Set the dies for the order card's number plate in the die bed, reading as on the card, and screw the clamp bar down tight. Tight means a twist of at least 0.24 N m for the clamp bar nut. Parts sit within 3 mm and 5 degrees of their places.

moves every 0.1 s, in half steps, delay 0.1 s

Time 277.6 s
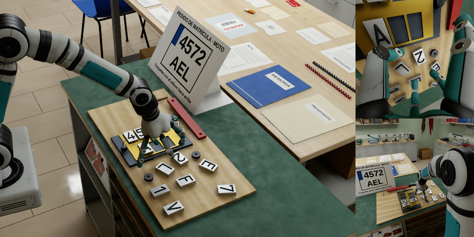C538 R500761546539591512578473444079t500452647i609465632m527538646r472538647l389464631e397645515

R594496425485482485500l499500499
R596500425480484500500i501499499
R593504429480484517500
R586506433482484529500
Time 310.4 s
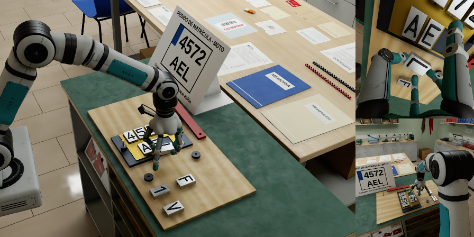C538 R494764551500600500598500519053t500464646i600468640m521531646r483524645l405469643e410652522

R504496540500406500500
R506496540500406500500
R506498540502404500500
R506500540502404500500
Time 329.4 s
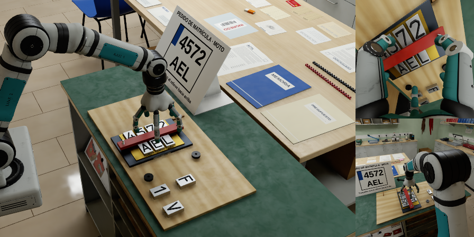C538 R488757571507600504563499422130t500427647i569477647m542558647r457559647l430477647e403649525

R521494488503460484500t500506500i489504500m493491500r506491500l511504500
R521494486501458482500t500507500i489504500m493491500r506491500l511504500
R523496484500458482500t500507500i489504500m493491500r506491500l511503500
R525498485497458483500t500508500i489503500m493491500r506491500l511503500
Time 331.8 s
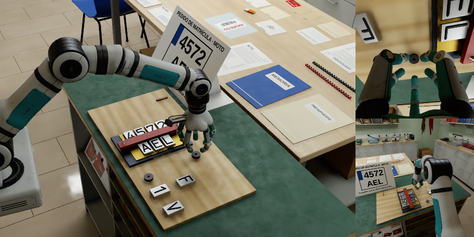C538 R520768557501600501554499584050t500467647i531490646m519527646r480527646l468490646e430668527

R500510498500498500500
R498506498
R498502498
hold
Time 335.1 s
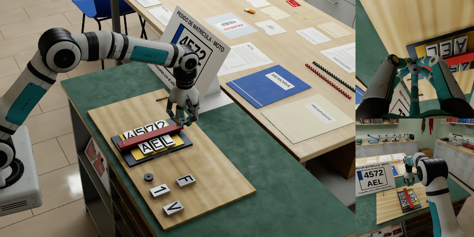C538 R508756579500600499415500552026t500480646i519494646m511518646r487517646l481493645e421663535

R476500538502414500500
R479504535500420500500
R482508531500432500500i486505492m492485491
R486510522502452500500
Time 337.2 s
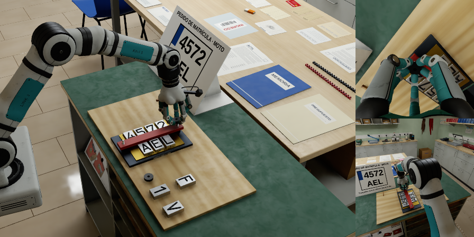C538 R503764588514599494406511468026t500480646i519494646m512517646r487517646l481494645e417662540

R503502494
R505502493503502507500
R505502493506502513500
R503502494509500518500
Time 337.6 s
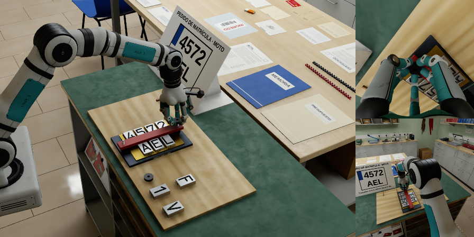C538 R504765588509599495405507469026t500480646i519494645m512517646r487517646l481494645e419664540

R501500496511498518500
R500500498508500512500t499513493m492485491l513505493
hold
hold
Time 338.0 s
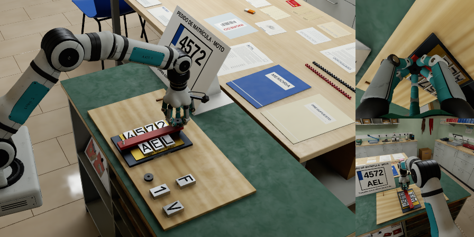C538 R504766588500600500405500469026t500480646i519494645m512517646r487517646l481494645e422666539

hold
R498502498
R498506498
R498506498t499513493r511484489l512505494
R498504498500506500500
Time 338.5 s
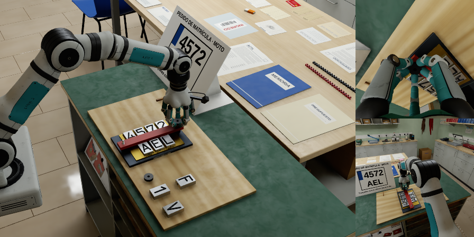C538 R504767588500600500405500469026t500480646i519494645m512517646r487517646l481494645e422666539

R498500498500542500500
R498500498500582500500
R498500498500598500500
R498500498500600500500t499513493r509483489l512503494
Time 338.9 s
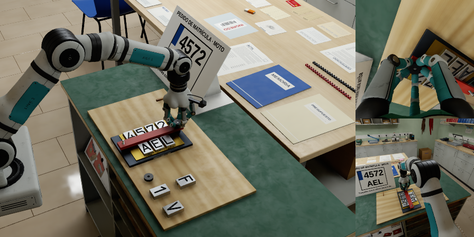C538 R504767588500600500401500511026t500480646i519493646m513517646r488518646l481495645e423666539

R498500498500602500500
R498500498500602500500
R498500498500602500500
R498500498500602500500t499513493i487508493m490487492
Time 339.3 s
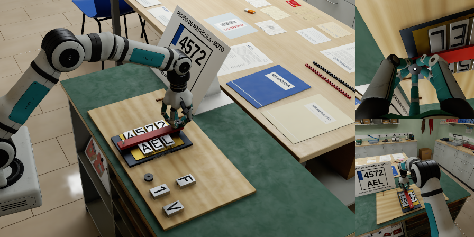C538 R504767588500600500437500577026t500480646i519493646m513516646r488517646l481494645e423666539

R498500498500600500500
R498500500502600500500
R498500500502602500500
R498500498500602500500
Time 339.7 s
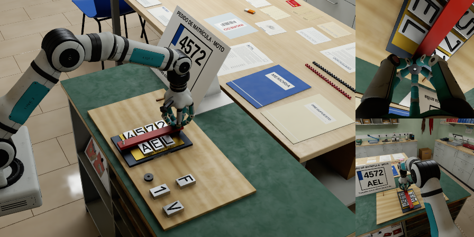C538 R504767588500600500509500600026t500480646i519493646m512517646r488517646l481494645e423666539

R498500498500600500500
R498500500500600500500
R500500498500602500500
R500500498502602500500
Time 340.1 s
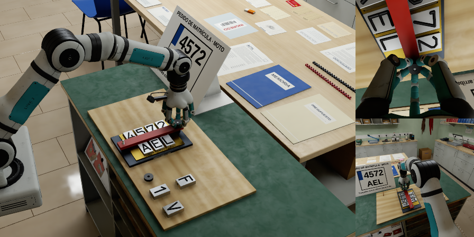C538 R504767588500600499576501565026t500480646i519493646m512517646r487517646l481494645e423667540

R500500498502602498500
R500500498500600498500i488509492l513503494
R500500498500600500500
R500500498500602500500
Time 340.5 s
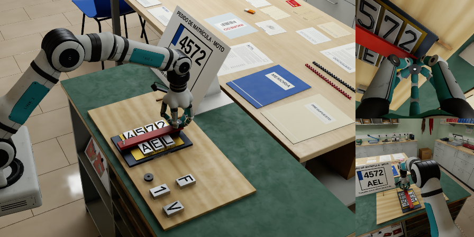C538 R504767588500600500600500492026t500480646i519493645m512517646r487517646l481493645e423667539

R498500498500602500500
R498500498500600500500
R498500498500602498500
R498500498500602498500
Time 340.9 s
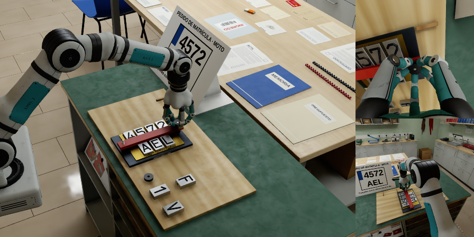C538 R504767588500600500566500424026t500480646i519494645m511517646r487517646l481493646e423667539

R499500496500600500500
R499500496500600500500t499514493i487507493r509483490l512503494
R498500498500602500500
R498500498500602500500
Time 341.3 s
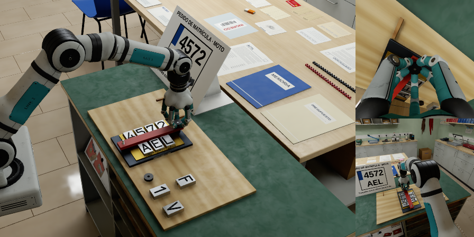C538 R504767588500600500494500400026t500480646i519494645m512517646r487517646l481493645e423667539

R498500498500602500500
R498500498500594500500
R498500498500558500500
hold
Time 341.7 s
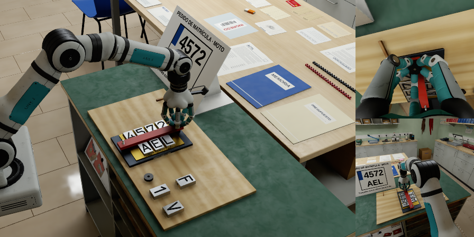C538 R504767588500600500430500429026t500480646i519494646m512517646r487517646l481493645e423667539

Rt499514492m492485491r510483489l512504494
R498500498500500500500
hold
hold
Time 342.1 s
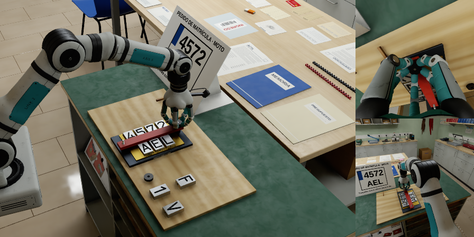C538 R504767588500600500427500432026t500480646i519494646m512517646r487517646l481494645e423667539

Rt499510495i490505495m494489494r508487493l509503496
R498498498t500504498i497502498m498496498r503496498l503501499
Rt500499500i501500500m500501500r499500500l499500500
R498498498500492500500r499500500
R498498498500456500500t500499500m500500499r499500500l499500500
R498498498500418500500i501500500m501500500r500500499l499500500
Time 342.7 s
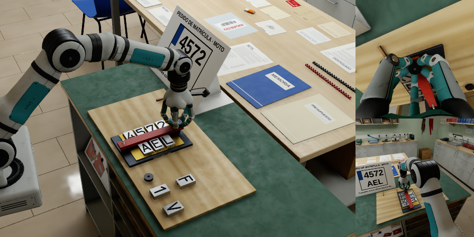C538 R504767588500600500438500422030t500478646i521494646m512520646r485518647l479493646e423667539

R498496498500402498500t500497500i503499500m503501500r499502500l497499500
R498496498500398500500t500496500i504498500m503502500r498503500l496499500
R498496498500398500500i503498499l497499499
R498498498502398500500t500498500i502499500r499502500l497499500
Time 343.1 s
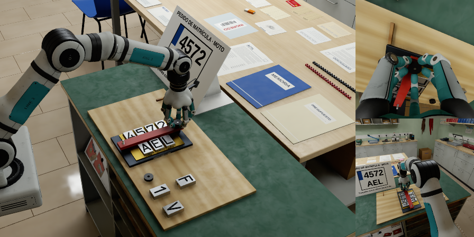C538 R504767588500600499510499400036t500474646i524492646m515521646r484520646l476492646e423666539

R499498496502400500500t500498500i502499500
R499498496500400500500i501500501m501501500r500501500
R500498498500398500500i501500501r500501500l499500501
R500498498500398500500
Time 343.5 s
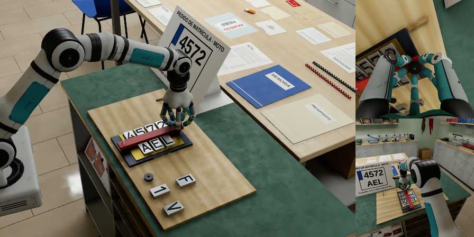C538 R504767588500600500570500429038t500472646i526492646m516522646r484522646l474491646e422666539

R498498498500400500500
R498498498500400500500
R498498498500400500500
R498498498500398500500
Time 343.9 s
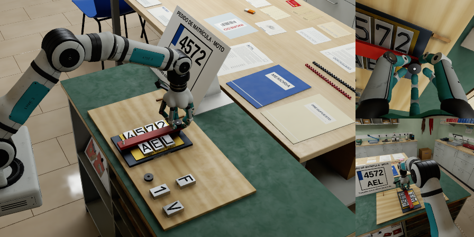C538 R504767588500600500600500499039t500472646i526492647m516522646r484522646l474491647e423666539

R498498498500398500500
R498498498500400500500
R498498498500400500500
R498498498500400500500
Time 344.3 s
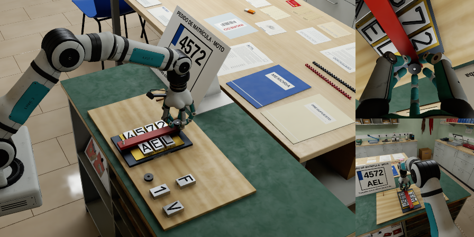C538 R504767588500600500565500576039t500472646i526492647m516522646r484522646l474491647e422666539

R498498498500398500500
R500498498500398500500
R500498498500400500500
R498498498500400500500
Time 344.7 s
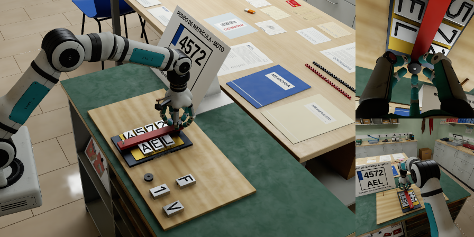C538 R504767588500600500493500600039t500472646i526492647m516522646r484522646l474491647e423666539

R498498498500398500500
R498498498500398500500
R498498498500400500500
R498496498500400500500
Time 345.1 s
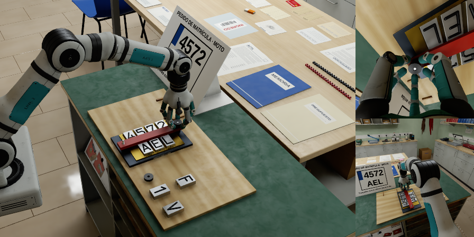C538 R504767588500600500425500566039t500472646i526492647m516522646r484522646l474491647e423667539

R498496498500400500500
R498498498500398500500
R498498498500398500500
R498498498502406500500
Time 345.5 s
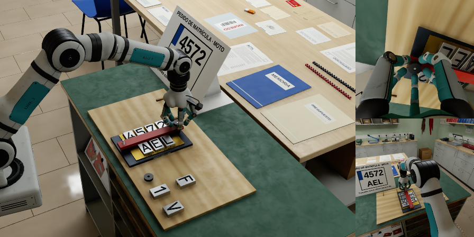C538 R504767588500600499400500494039t500472646i526492647m516522646r484522646l474491647e423667539

R499498496502442500500
R499498496
hold
hold
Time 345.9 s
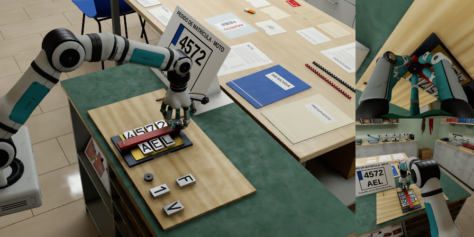C538 R504767588500600500405500469039t500472646i526492647m516522646r484522646l474491647e423666539

Rt500503500i496501500m499498500r502498500l503501500
Rt500504500i495501500m498497500r503497500l505502500
R498500498t500504500i495501500r503497500l505502500
Rt500504500i495502500m498497500r503496500l505502500
Rt500504500i496502500m498497500r502496500l505502500
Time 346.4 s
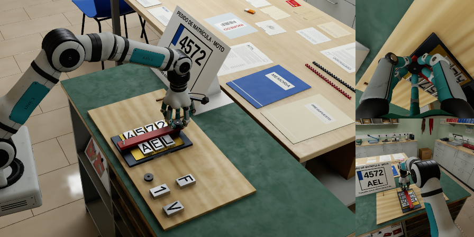C538 R504767588500600500405500469032t500476646i522493647m515520646r486519646l478493647e423666539

Rt500504500i499500499m498497500r502496500l501500499
Rt500499500i500500499m497496500r500499500l500500499
R498498498t500503498i493502497m498497498r503496498l507502497
Rt500506497i488504495m495494496r505493495l512504495
Rt500509496i485505493m493491494r507490494l515505493
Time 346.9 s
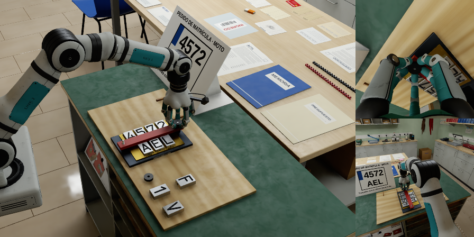C538 R504767588500600500405500469026t500479646i520494647m513517646r488517646l480493647e423666539

hold
Ri486503493
hold
Rr507491494
R498498498500522500500
R498498498500564500500
R498498498500592500500
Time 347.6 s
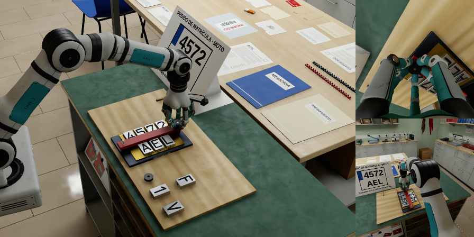C538 R504767588500600500400500491026t500479646i520493647m513517646r489517646l480494647e423666539

R498498498500600500500
R498498498500602500500
R498498498500602500500
R498498498500600500500
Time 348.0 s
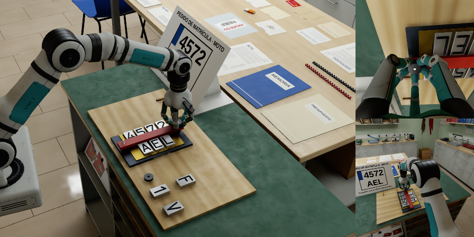C538 R504767588500600500423500564026t500479646i520493647m513517646r489517646l480494647e423666539

R498498498500600500500
R498498498500602500500i487504494m492492495r506490495l513503494
R498498498500602500500
R498498498500602500500
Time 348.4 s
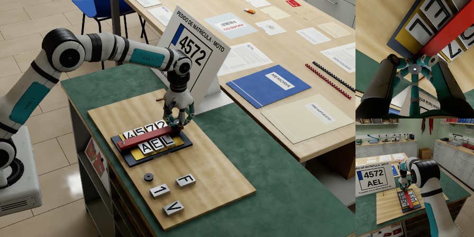C538 R504768588500600500490500599026t500479646i520494647m513517646r488516646l480493647e423666539

R498498498500602500500
R498498498500600500500
R498498498500600500500
R498498498500602500500
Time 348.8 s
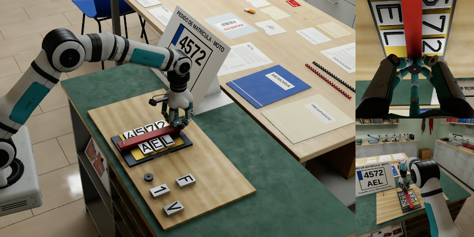C538 R504768588500600499562500578025t500479646i520494647m513517646r488516646l480493647e423667539

R498498498502602500500
R498498498502600500500
R498498498500600500500
R498498498500602500500
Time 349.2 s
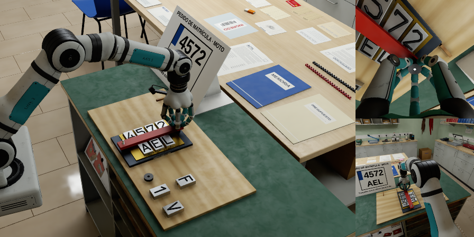C538 R504768588500600500599500512026t500479646i520494647m513517646r488516646l480493647e423667539

R498498498500602500500
R498498498500602500500
R498498498500600500500
R498498498500600498500
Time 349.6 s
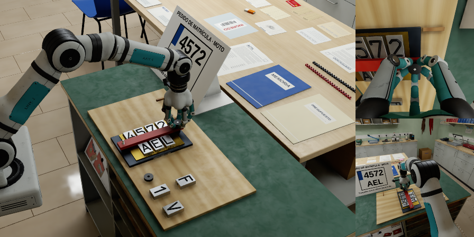C538 R504768588500600500579500439026t500479646i520494647m513517646r488516646l480493647e423667539

R498498498500602498500i487502494m492492494r507490494
R498498498500602500500
R500498498500602500500
R498498498500600500500
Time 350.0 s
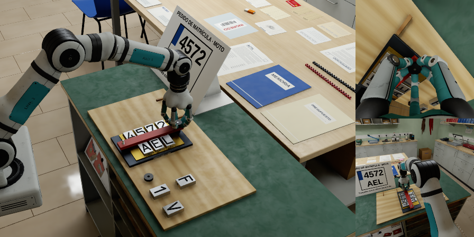C538 R504768588500600500513500401025t500479646i520494647m513517646r488516646l480493647e423667539

R498498498500600500500
R498498498500602500500
R498498498500602498500
R498498498500578498500
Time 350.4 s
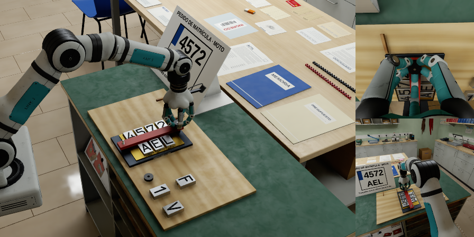C538 R504768588500600500439500420025t500479646i520494647m513517646r488516646l480493647e423666539

R498498498500536500500
hold
hold
R498496498500500500500t500506497i490502495m494494496r505493495l510503495
Rt500502499i497501499m498498499r502497499l503501499
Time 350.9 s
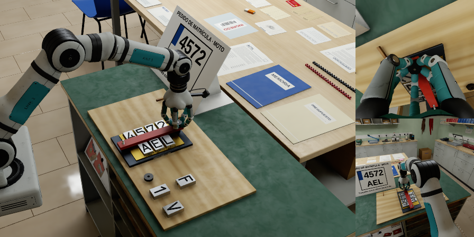C538 R504768588500600500427500431026t500479646i520493647m513517646r488516646l480493647e423666539

R500494498t500499500i501500500m500501500r500501500l499500500
R500494498500492500500
R498496498500456500500t500499500m500500499r500500499
R498496498500418500500t500499500i501499500m501500500r500500499l500499500
R498496498500402500500t500497500i502498500m502502500r499502500l497499500
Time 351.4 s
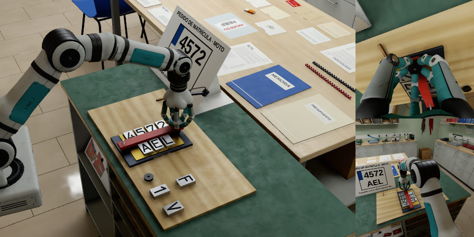C538 R504767588500600500445500416029t500478646i522494647m513518646r487518647l478493647e423666539

R498498498500400500500t500495500i505497499m503504500r497505500l495498500
R498498498502400500500t500495500m503504500r497505500
R498498498502400500500t500497500i503499499r498503500l497499499
R498498498500398500500i501500500
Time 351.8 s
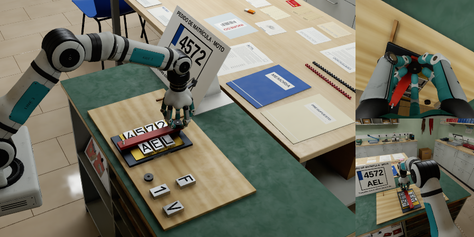C538 R504767588500600500519500402039t500472646i526491646m516522646r484522646l474491647e423666539

R498498498500398500500
R500498498500400500500
R501498496500400500500
R498498498500398500500m499500500
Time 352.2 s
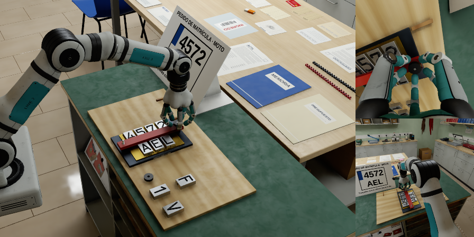C538 R504767588500600500577500436040t500472646i527491646m517523646r484523647l473491646e423666539

R498498498500398500500
R498498498500400500500
R498498498500400500500
R498498498500400500500
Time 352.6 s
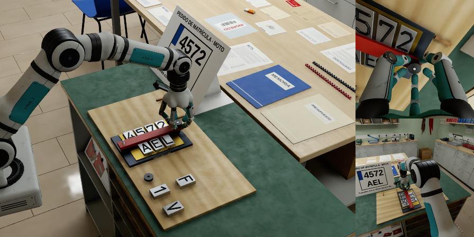C538 R504767588500600500598500518040t500472646i527491647m516523646r484523647l473491646e422666539

R498498498500400500500
R498498498500398500500
R498498498500398500500
R500498498500400500500
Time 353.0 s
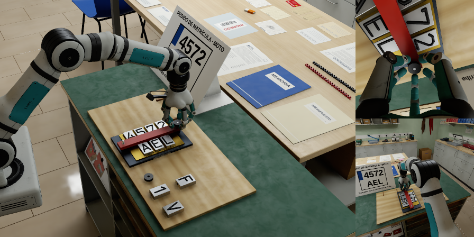C538 R504767588500600500557500582040t500472646i527491647m516523646r484523647l473491646e422666539

R500498498500400500500
R498498498500398500500
R498498498500398500500
R498498498500400500500
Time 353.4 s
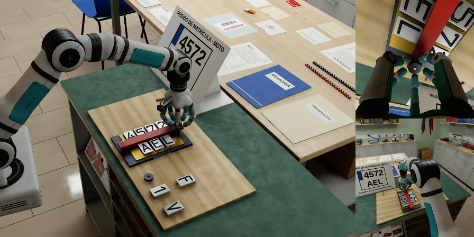C538 R504767588500600500483500599040t500472646i527491647m516523646r484523647l473491646e423666539

R498498498500400500500
R498498498500400500500
R498498498500398500500
R498496498500398500500
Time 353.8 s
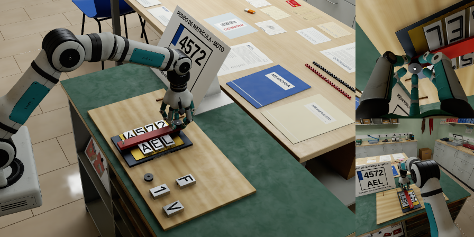C538 R504767588500600500419500559040t500472646i527491647m516523646r484523647l473491646e423667539

R498496498500400500500
R498498498500400500500
R498498498500406500500
R499498496502442500500
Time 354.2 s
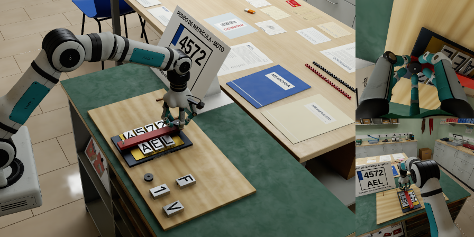C538 R504767588500600499401500485040t500472646i527491647m516523646r484523647l473491646e423667540

R499498496502480500500
hold
hold
Rt500501500i499501500r501499500l501501500
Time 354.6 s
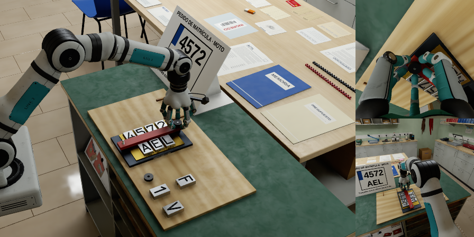C538 R504767588500600500405500469040t500472646i527491647m516523646r484523647l473491646e423666539

R498500498t500505500i495502500m498496500r503496500l504502500
Rm496494500
Rt500505500i495501500m498497500r503496500l504501500
R500498498t500505500i495501500m498496500r503496500l504501500
R500498498500508500500i496501500m498497500r503496500l504501500
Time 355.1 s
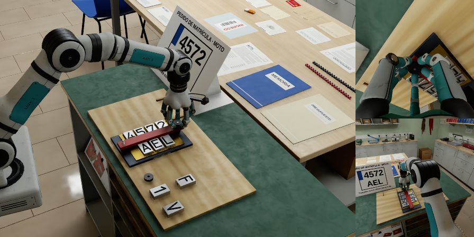C538 R504768588500600500405500469030t500477647i522493647m513519646r487519647l477493646e423667539

R498498498500544500500t500501500i498501499m500499500r501498499l501500500
R498498498500582500500t500503498i494502497m497496498r504494497l504501498
R498500498500598500500t500507496i490504494m494493495r506490494l508503495
R498498498500600500500t500509495i488505493m492491494r507488493l510503494
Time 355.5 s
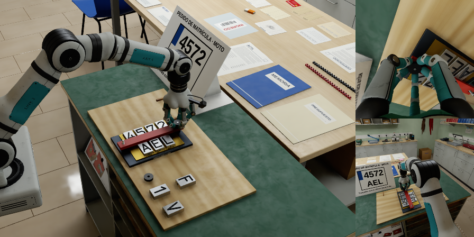C538 R504768588500600500401500511027t500479647i521492647m513517646r488518647l480493646e423667539

R498498498500600500500t500508496
R498496498500602500500i489506494m493493495l509502496
R498496500500602500500
R498496500500600500500
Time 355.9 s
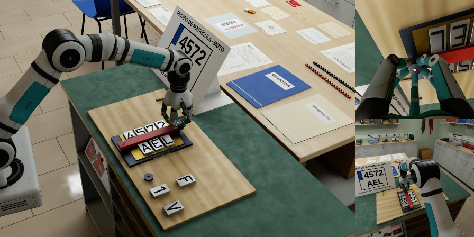C538 R504768588500600500437500578026t500480646i520493646m512517646r487517646l480494645e423667539

R498496500500600500500
R498496498500602500500
R500496498500602500500
R500496498500602500500
